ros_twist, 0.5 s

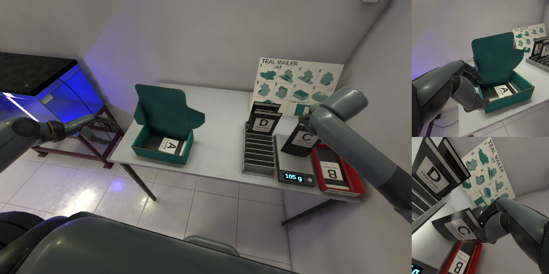R 612 -297 1003, 1 -34 -94, 100 5 -1, 4, tips 17 36 123, 24 58 124, 6 56 123, -13 55 120. L 395 441 1003, 18 -49 -85, -98 -5 -18, 40, tips 17 -19 123, 26 -75 125, 6 -75 124, -15 -75 121. Base. Camera 123 17 1462, 59 14 -79, 23 -97 0

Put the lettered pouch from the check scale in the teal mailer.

right_twist: {linear: {x: 0.000, y: 0.000, z: 0.000}, angular: {x: 0.00, y: 0.00, z: 0.00}}
right_gripper: {position: 0.016}
right_thumb: {thumb_x: 0.000, thumb_y: -0.003, thumb_z: 0.002}
right_index: {index_x: -0.001, index_y: 0.002, index_z: 0.000}
right_middle: {middle_x: 0.000, middle_y: 0.006, middle_z: 0.002}
right_ring: {ring_x: 0.000, ring_y: 0.007, ring_z: 0.000}
left_twist: {linear: {x: 0.000, y: 0.000, z: 0.000}, angular: {x: 0.00, y: 0.00, z: 0.00}}
left_gripper: {position: 0.040}
left_thumb: {thumb_x: 0.000, thumb_y: 0.000, thumb_z: 0.000}
left_index: {index_x: 0.000, index_y: 0.000, index_z: 0.000}
left_middle: {middle_x: 0.000, middle_y: 0.000, middle_z: 0.000}
left_ring: {ring_x: 0.000, ring_y: 0.000, ring_z: 0.000}
cmd_vel: {linear: {x: 0.000, y: 0.000}, angular: {z: 0.000}}
